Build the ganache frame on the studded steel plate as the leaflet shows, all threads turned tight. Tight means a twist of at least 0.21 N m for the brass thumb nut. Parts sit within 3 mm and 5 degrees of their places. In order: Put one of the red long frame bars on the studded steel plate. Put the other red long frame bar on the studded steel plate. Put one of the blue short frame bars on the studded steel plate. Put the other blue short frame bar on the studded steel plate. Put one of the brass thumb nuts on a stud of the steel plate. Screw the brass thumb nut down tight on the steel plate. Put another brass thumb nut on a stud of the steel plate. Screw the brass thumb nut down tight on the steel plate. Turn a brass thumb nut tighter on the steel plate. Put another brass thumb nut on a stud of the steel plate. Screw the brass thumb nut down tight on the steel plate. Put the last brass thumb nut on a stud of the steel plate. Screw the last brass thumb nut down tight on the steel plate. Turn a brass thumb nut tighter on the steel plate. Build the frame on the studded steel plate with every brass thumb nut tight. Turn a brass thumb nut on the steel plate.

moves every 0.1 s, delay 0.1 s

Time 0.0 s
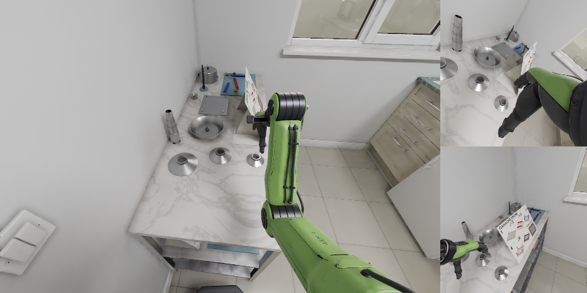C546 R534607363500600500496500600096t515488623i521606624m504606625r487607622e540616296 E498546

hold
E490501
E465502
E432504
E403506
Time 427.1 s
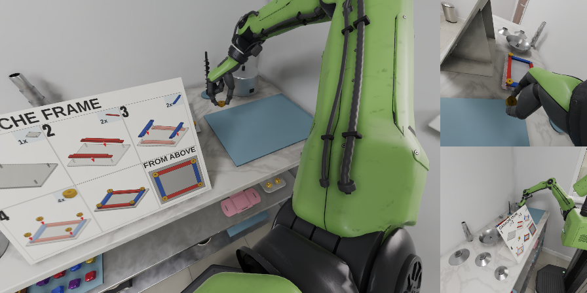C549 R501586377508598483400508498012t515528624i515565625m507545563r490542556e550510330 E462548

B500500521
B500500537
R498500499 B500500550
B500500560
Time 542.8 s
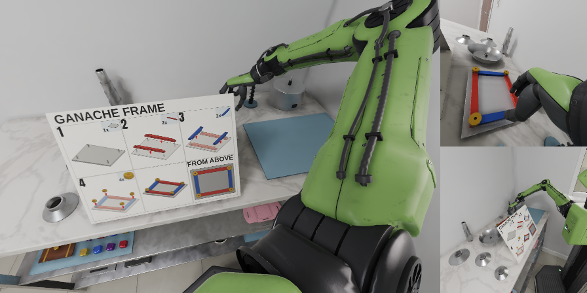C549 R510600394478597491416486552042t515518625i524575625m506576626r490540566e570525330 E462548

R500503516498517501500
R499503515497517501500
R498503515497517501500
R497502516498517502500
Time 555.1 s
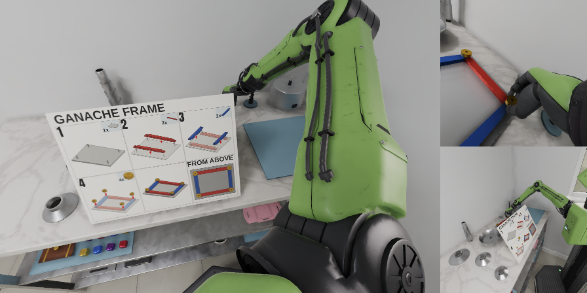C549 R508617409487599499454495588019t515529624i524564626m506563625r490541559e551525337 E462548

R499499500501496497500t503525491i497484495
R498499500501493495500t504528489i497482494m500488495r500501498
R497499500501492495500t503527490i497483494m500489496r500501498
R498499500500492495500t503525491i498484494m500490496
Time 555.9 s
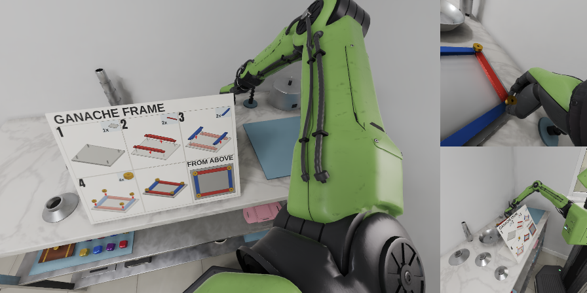C549 R507616410499600500438499579019t517529624i524564626m506562625r490543555e547525338 E462548

R498499499501493496500
R499499499500493496500
R498499499500493495500
R498499499501492495500
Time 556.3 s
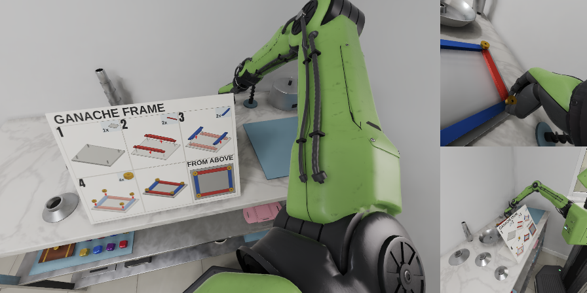C549 R507616410505600501431503572019t518529624i523563626m506562625r490543555e545525338 E462548

R498499499501492495500t500534485
R498500499500493496500
R499500499500493496500
R499500499500493496500
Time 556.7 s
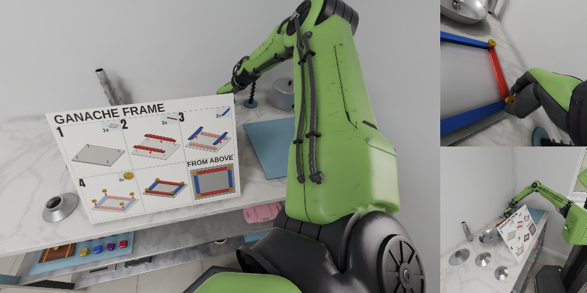C549 R507616410511599503424506564018t519529624i523563626m506561625r490543555e543525339 E462548

R498500499500492496500t497534485i498481493
R498500498500492495500
R498501498500492495500
R499501498500492495500
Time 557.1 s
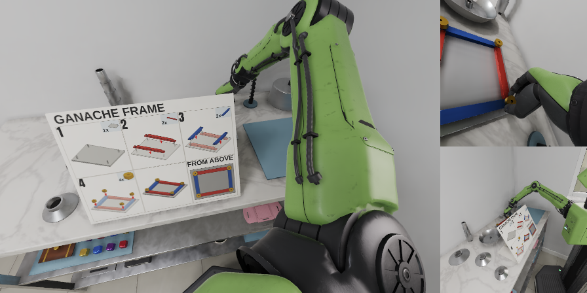C549 R507616410516599506418510556018t519529624i524563626m506561624r490543555e541525339 E462548

R499501498500491495500t495534485i497482493m500489495
R498502498500490495500
R499502498500493496500
hold
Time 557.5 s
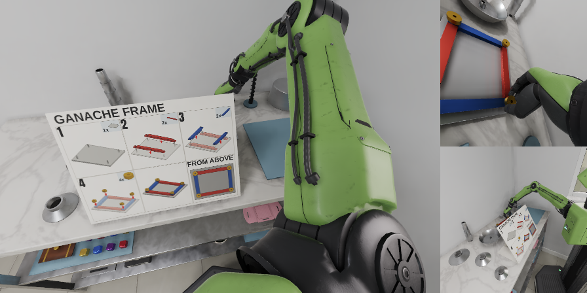C549 R507616410521597509413514547019t519528624i524563625m506561625r490543555e539525339 E462548

Rt494534484
hold
hold
R500500500500500500500
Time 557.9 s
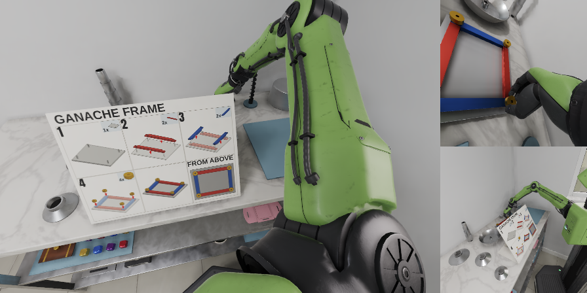C549 R507616410521597509412515546019t516529624i524563625m506562625r490543555e539525340 E462548

hold
Rt508526489i497480493m499483492
R501501500
Rt510524490i496483494m498485493
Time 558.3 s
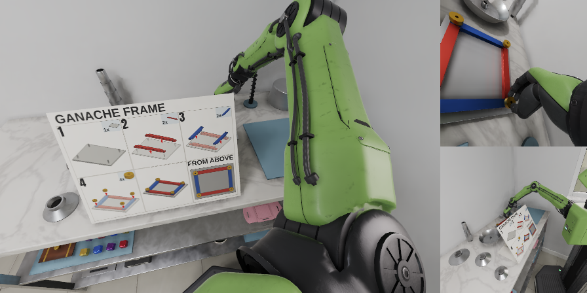C549 R507615410521597510412515546009t509537621i526561625m507561625r490543555e539525340 E462548

Rt504512496i497493498m499494497
Rt499500499i499501500m500502500
Rt499499499i500502499m501504500
Rt499497499i500503499m501505500
Rt499496500i500504499m500505500
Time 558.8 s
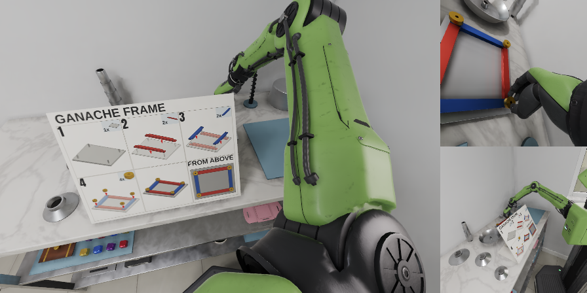C549 R507615410521597510412515546011t509536621i525563626m507562625r490543555e539525340 E462548

Rt502488502i500509500m500509500r500499503
Rt505485504i499508501r500497506
Rt508483504r500497507
Rt507488502i499501500m500501500r500498506
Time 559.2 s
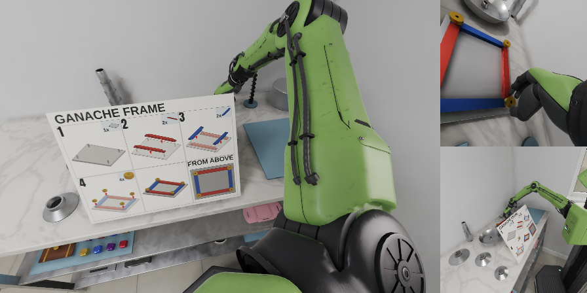C549 R507616410521597510412515546028t510527622i525571625m507571625r490542558e539525340 E462548

Rt503498501i499501500r500500505
Rt500503500
hold
hold
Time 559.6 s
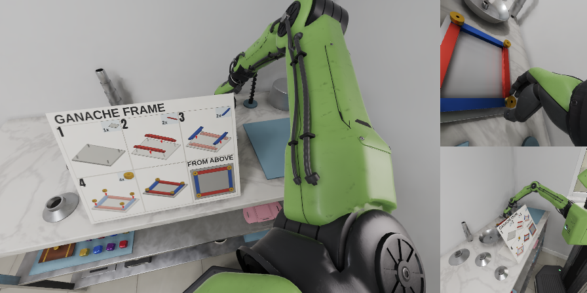C549 R507616410521597510412514546038t516519625i524571625m507572625r490540565e539525340 E462548

Ri500501500
hold
hold
R499501501499499499500i500502501
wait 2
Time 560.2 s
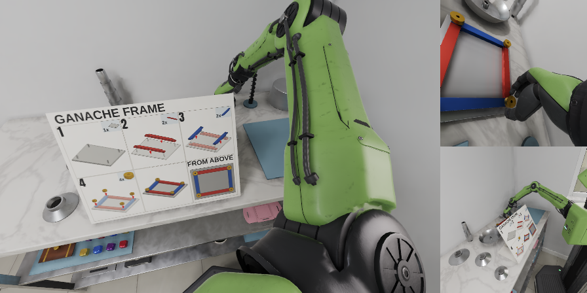C549 R507616410522597509412516545035t515521624i523571625m507572625r490540566e539525340 E462548

R500502500
hold
R500502500500501500500i501503500
R500503500499505502500
R501503500499509504500
R501502500499511506500i501504501
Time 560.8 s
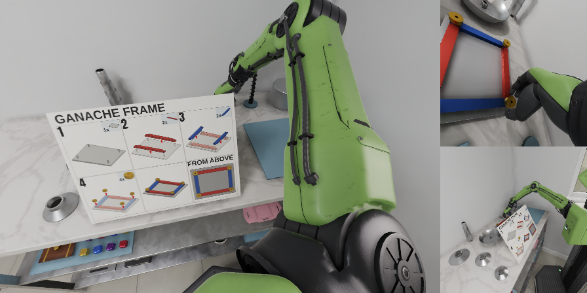C549 R507616410521597508413515548035t515521624i523571625m507572625r490540566e539525340 E462548

R501502500499512506500
R501502501499514507500
R501501501499514508500
R501501501499514508500
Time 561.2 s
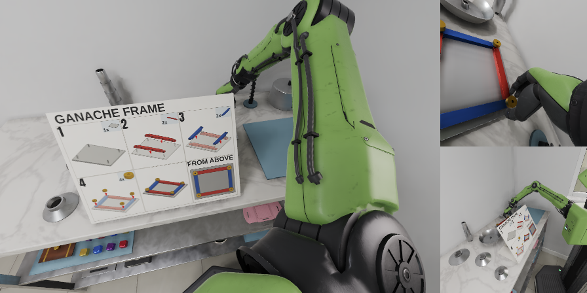C549 R507616410513599504422508562036t515521624i524572625m507572625r490540566e542525340 E462548

R501500501499513507500i499500500
R501500500499513508500i499498499
R502499500499513508500
R502500500499513508500
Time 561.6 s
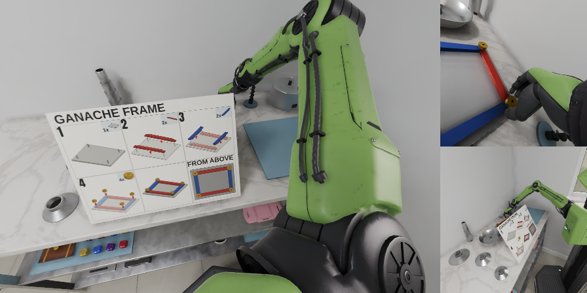C549 R507616410501600501436500577036t515521624i524573626m507572625r490540566e546525339 E462548

R502500500499514509500
R502500499499514509500
R501500499499512508500
R501500499500510507500
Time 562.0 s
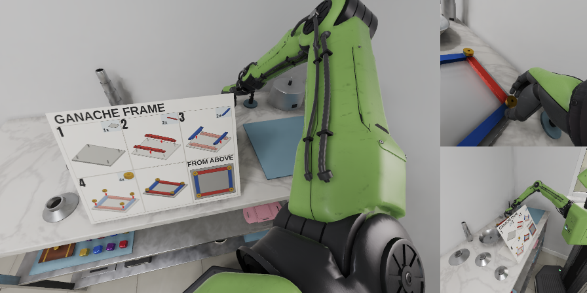C549 R508616410488599500453494588036t515521624i524572625m507572625r490540566e551525338 E462548

R501500500501509506500
R501500500501508506500
R501500499500507505500
R500501499500504503500
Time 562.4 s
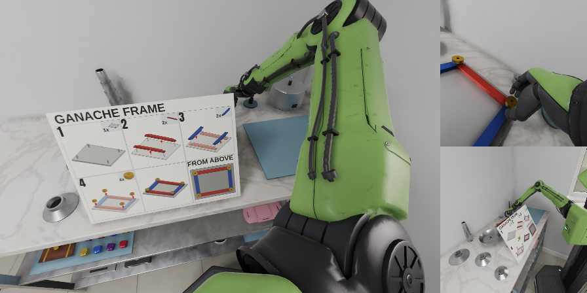C549 R508616410478598503467490594035t515521624i524572625m507572625r490540566e554525337 E462548

hold
hold
Rt501504500i500496500m500496500
hold
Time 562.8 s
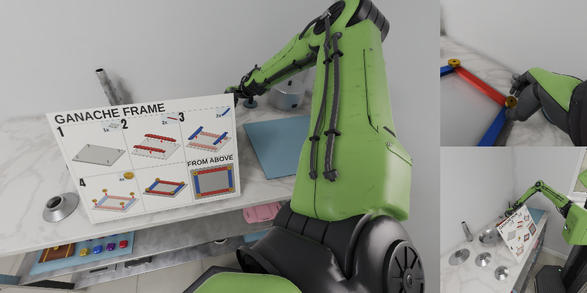C549 R508616410476597504471489595035t514522624i524572625m507572625r490540566e554525337 E462548

Rm500496500
Rt501504500i500496500m500496500
Rt501504500m500496500
Ri500496500m500496500
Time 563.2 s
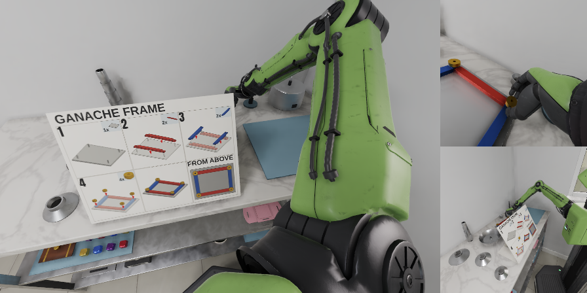C549 R508616410476597503471489595026t515525624i524567625m507566625r490540566e554525337 E462548

Rt500499500i500496500m500496500
Rt500501500i500501500m499500500
Rt501515496i499495498m499494497r500500499
Rt503528491i498489496m499489495r500500497
Rt504534486i498484495m499485493
Rr500500497
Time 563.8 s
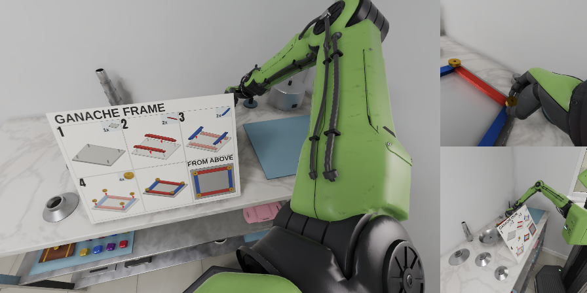C549 R508616410476597503471489595021t515528624i523565625m506564624r490540565e554525337 E462548

Rt504532487i498483494m500485493r500500497
Rm500486494
Rr500500497
R499500500500499499500r500501497
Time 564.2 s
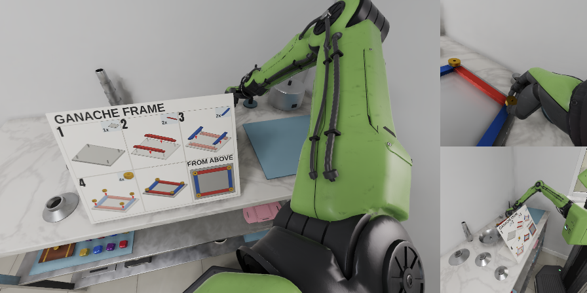C549 R508616410476597503471489595019t515529624i524564625m506562624r490540561e554526337 E462548

R498500500500495497500
R497500500499492495500
R497500500499492495500r500501498
R497500499500492495500
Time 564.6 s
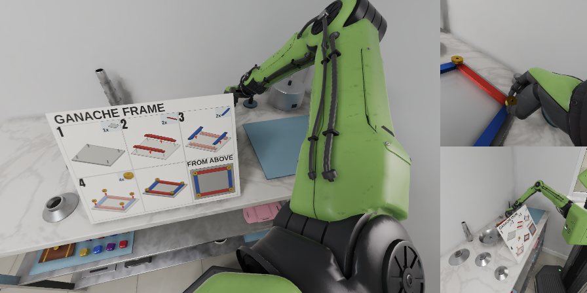C549 R508616410480598501465491593019t515529624i524564625m505561624r490541558e553525337 E462548

R497500499500492494500
R497500499500492494500
R497500499500492495500
R497500499501492495500t501532486m501489495r500501499
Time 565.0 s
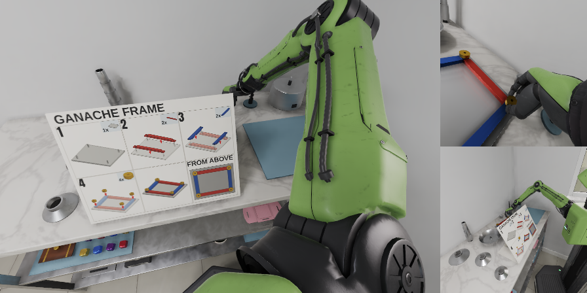C549 R508616410487599500454494589018t517529624i524564625m505561624r490542556e550525338 E462548

R497500499501492495500
R498500499500492495500
R498500499500492495500
R497500499501492495500t498532487m500488495
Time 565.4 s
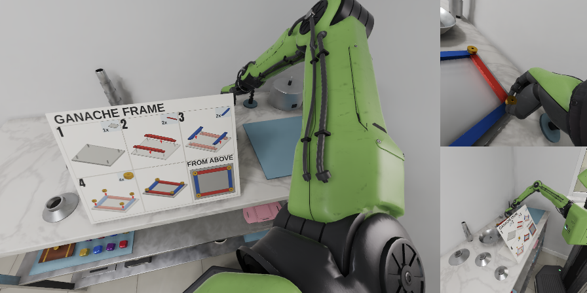C549 R508617410494600500445497583018t518529624i524564624m505562624r490543555e548525338 E462548

R497500499501492495500
R498500499500492495500
R498500499500493496500
R498500499501492496500
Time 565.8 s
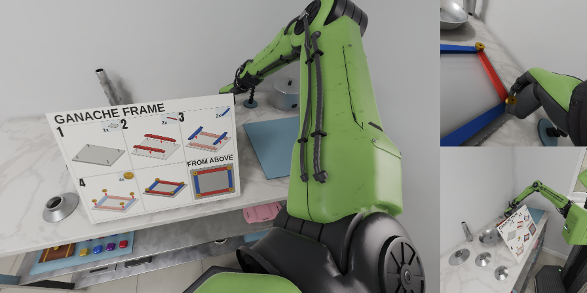C549 R507617410501600500436500577018t518529624i524563624m505562624r490543555e546525339 E462548

R498500499501492495500
R498500499500492495500t497532486
R498500499500492495500
R498500499501492495500
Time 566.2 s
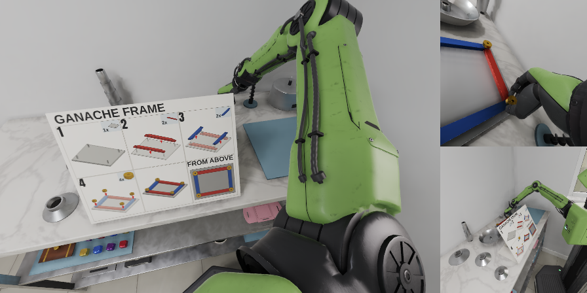C549 R507617410507600502428504570018t516529624i524563624m505562624r490543555e544525339 E462548

R498500499501491495500
R498500500500491495500
Rt502532486i497486495m500486493
hold
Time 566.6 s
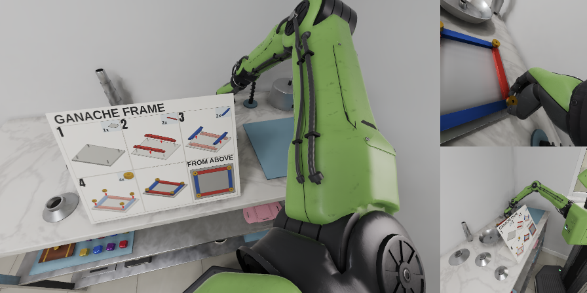C549 R507616409514599505421508560018t513529624i524562624m505563625r490543555e542525339 E462548

hold
Rt502522492i499491497m500490496
Rt500505499i500498500m500498500
Rt500499500i500501500m500501500
Rt500498500i500503500m500502500
R500501500t500497500i500504500m500503500
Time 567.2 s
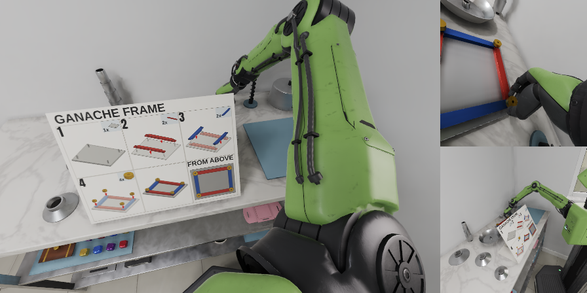C549 R507616409514599504420509560022t512527624i524564624m505564625r490543555e542525339 E462548

Rt500494499i500506500m500505500r500499501
Rt501494500i500509501m501507500r500499505
Rt502497500i500510501m501505500r500499505
Ri500510502r500499505
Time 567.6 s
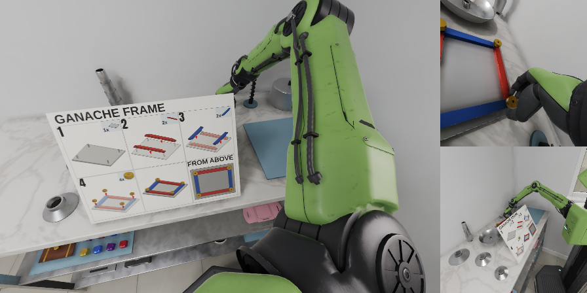C549 R507616409514599504420509559033t513521624i524569624m506570625r490542558e542525340 E462548

Ri500510501r500499505
Ri500508501r500499505
Ri500507501r500499504
hold
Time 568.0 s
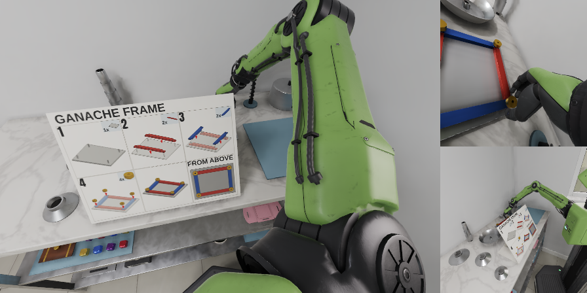C549 R507616409514599504420509559038t514521624i523577625m506571625r490541564e542525340 E462548

Ri500495500
Ri500492500
hold
R499499500i500495499
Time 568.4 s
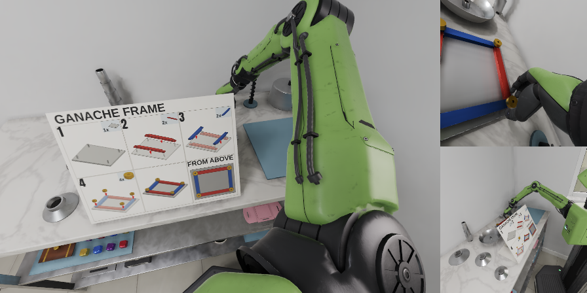C549 R507616409514599504420509559037t514521624i523575626m506571625r490540566e541525339 E462548

Ri500496499
Ri501496499
hold
R500499499500499500500t501497501i501499500m500504501
R500491499500497500500
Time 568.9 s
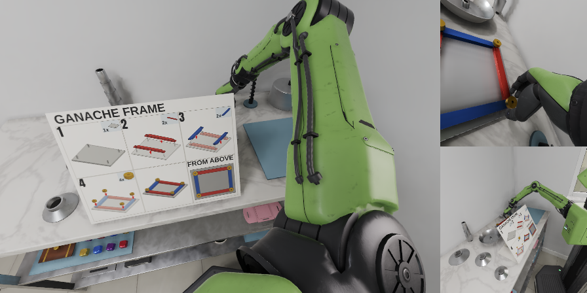C549 R507616410514599504420509560036t514521624i524573625m506571625r490540566e541525339 E462548

R499479498499494501500i500500499m500503500
R500474494498490501500t500499500i500501500
R501478489497486500500
R502488485496483499500i500502500
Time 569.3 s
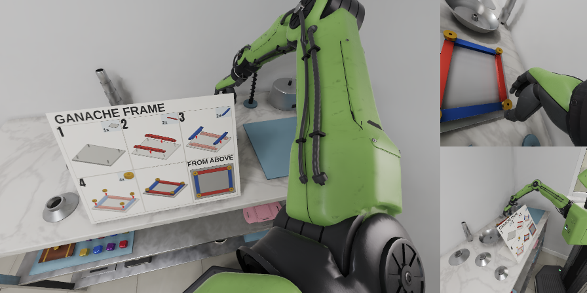C549 R507608408513599504414509550041t515518625i524574625m506575625r490540566e543522338 E462548

R503498482497482498500
R502504479497482498500
R502504478497483499500
R502502479496483499500
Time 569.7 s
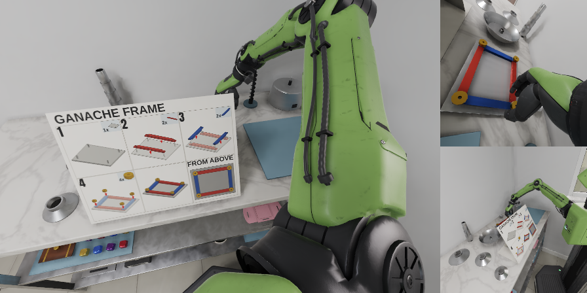C549 R508608400515599503404513525042t515518625i524575625m506575625r490540566e546521337 E462548

R502501478496482500500
R502499478497482501500
R502497479497482502500
R502495480496482502500
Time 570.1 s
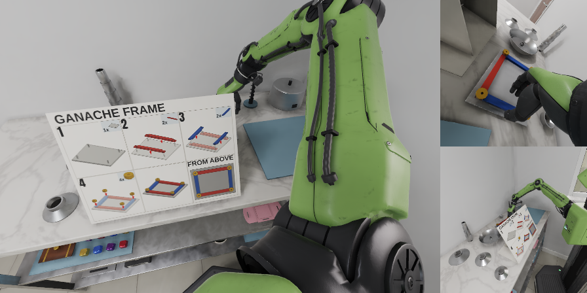C549 R509608391513599503401513498042t515518625i524575625m506575625r490540566e549520336 E462548

R502495480496483502500
R502495483497483502500
R503495485498482502500
R503495487498482502500
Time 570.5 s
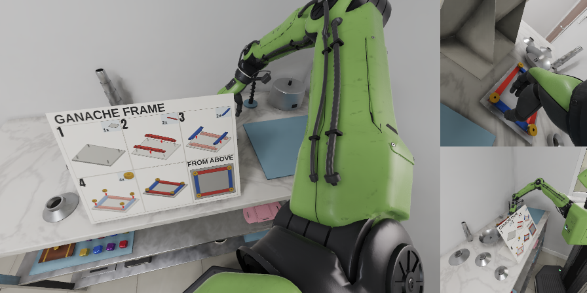C549 R509606383509600501405509471042t515518625i524575625m506575625r490540566e550520335 E462548

R503496489498482501500
R503497491499482501500
R502497493499482501500
R502497493499482501500
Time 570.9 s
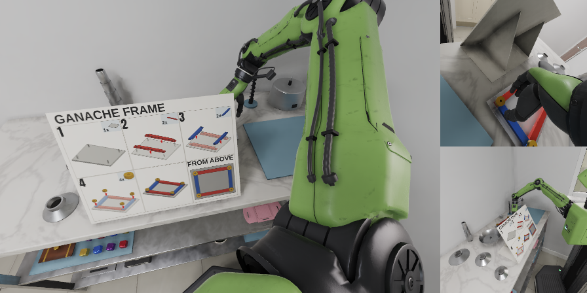C549 R511604379506600502416506446042t515518625i524575625m506575625r490540566e548520336 E462548

R502498494499483501500
R501498495499483502500
R500498496499482502500
R500498496498482502500
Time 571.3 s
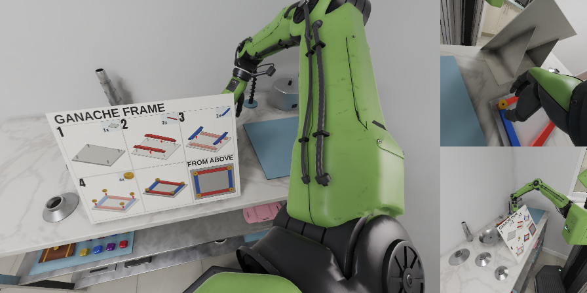C549 R511603376503600502433504426042t515518625i524575625m506575625r490540566e544520337 E462548

R500499496498482502500
R499501496498484502500
R499506497498487502500
R499510498499491501500
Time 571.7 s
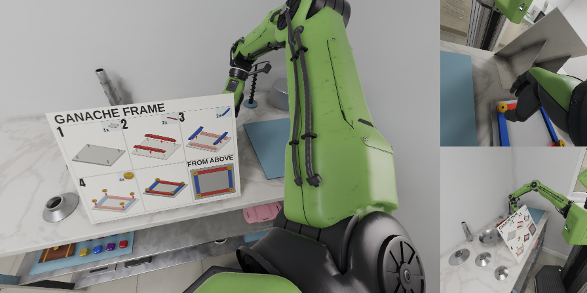C549 R511603375500600500454500411042t515518625i524575625m506575625r490540566e538522339 E462548

R500513499500494500500
R500511500
hold
hold
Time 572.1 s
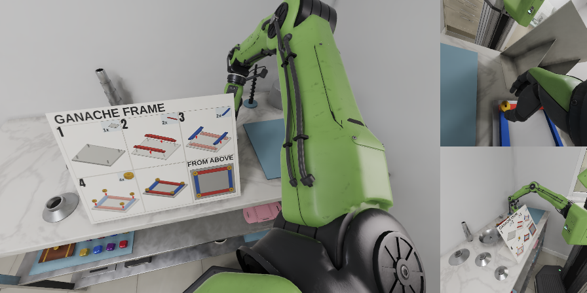C549 R511608374500600499461499408042t515518625i524575625m506575625r490540566e535525340 E462548

hold
R499506500501500500500t500502499i500501500
R499513500502500499500t500506499i499499500m500498500
R500514500t500502500i500498500
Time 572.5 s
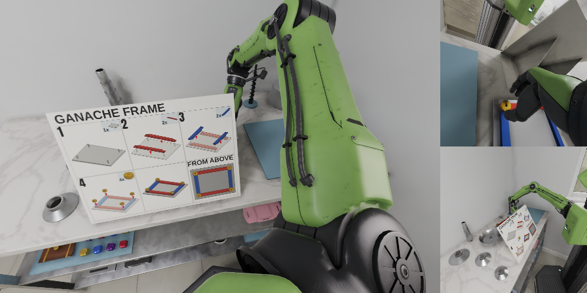C549 R511610374500600500461500408041t515519624i524576625m506575625r490540566e535525340 E462548

R500510500t500504500i500498500
R500509500501500500500t500498500
R500508500501500500500
R499507500501500499500t500498500
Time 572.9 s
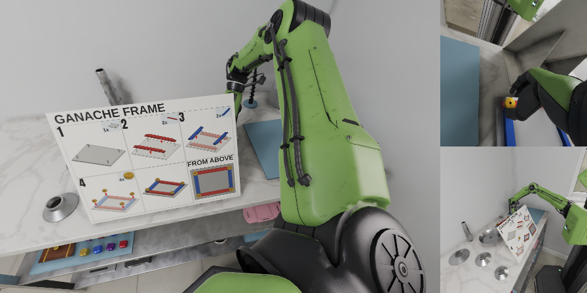C549 R511614375501600502461502408037t515522624i524574625m506573625r490540566e534527341 E462548

R499506500
hold
hold
hold
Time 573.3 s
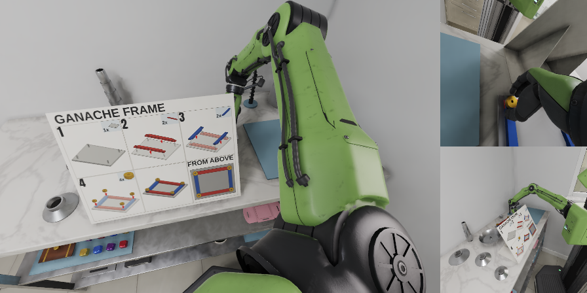C549 R511616375502600503461503408038t515520624i524574625m506573625r490540566e533528341 E462548

R500500500t500504500i500496500m500496500
hold
Rt500504500m500496500
Rt500504500i500497500m500496500
Ri500497500m500496500
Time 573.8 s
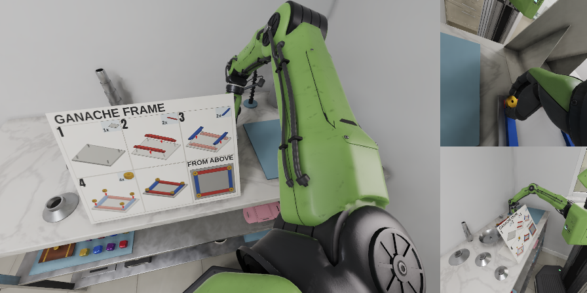C549 R511616375502600503461503408030t515524624i524570625m506569625r490540566e533528341 E462548

Rt500503500i500497500m500496500
Rt500498500i500497500m500496500
Ri500497500m500496500
Ri500497500m500498500
Ri500496500m500501500
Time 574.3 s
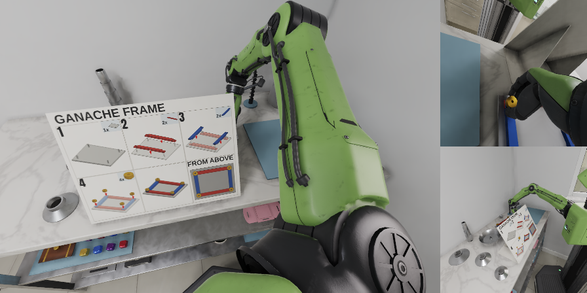C549 R511616375502600503461503408025t515524624i524565625m506564625r490540566e533528341 E462548

hold
Rt500501500i500501500m500499500
Rt501513497i499495498m500493497r500500499
Rt502526492i498489496m499487495r500500497
Rt503529490i498486496m499486494
Rr500500497
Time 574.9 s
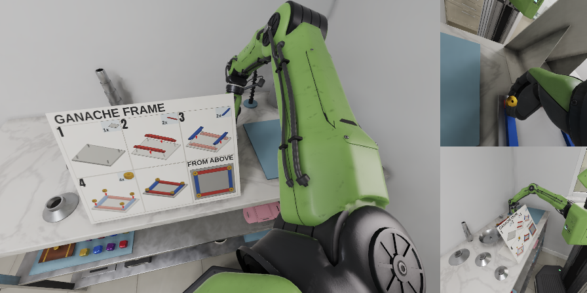C549 R511616375502600503461503408020t515527624i524563625m506562625r490540564e533528341 E462548

Rt502528490i498486495m500486494r500500497
Rt502530489i497485495m500486494
Rt503532487i497484494m500485493r500500497
Rr500501497
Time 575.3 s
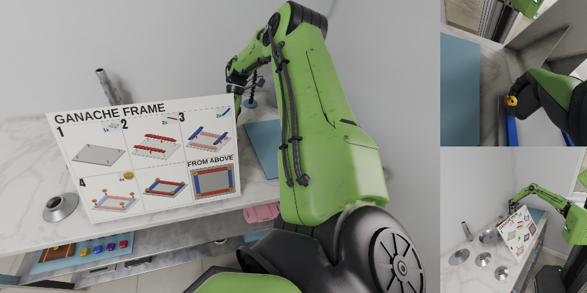C549 R511616374502600503461503408019t515528624i524562625m506562625r490540560e533528341 E462548

hold
R500500500501502500500r500501498
R500500500502506500500
R500500500502508500500r500501498
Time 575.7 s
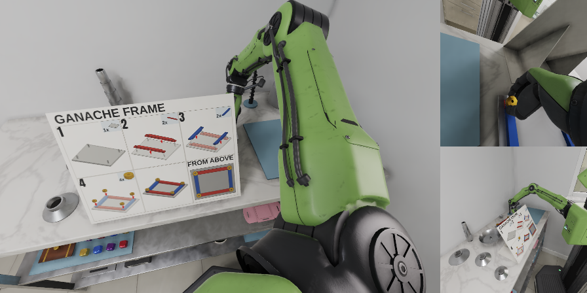C549 R511616375502600503458504409019t515528624i524562625m506562625r490541557e534528341 E462548

R500500500502508500500
R500500500501508500500
R500500500501508500500
R500500501501508500500
